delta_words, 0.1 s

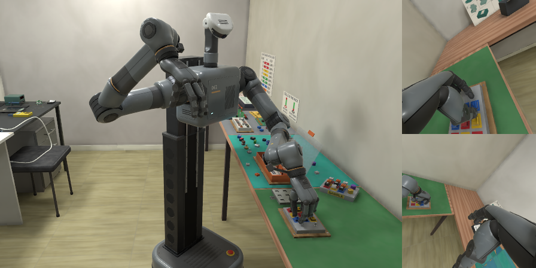R -34 210 806, 0 100 0, 74 0 -67, 96, tips 17 -13 122, 29 106 123, 6 107 125, -18 107 121. L 352 603 867, -1 100 3, -43 -3 90, 10, tips 16 -27 124, 25 -63 125, 6 -43 73, -13 -40 65. Base. Camera 644, 1 34 94, 100 -2 0

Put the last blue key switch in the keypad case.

R right 0 L left 1 up 13 away 1 tipaway 2 open 2t500500500i500500500m500500501r500500501 B500500500
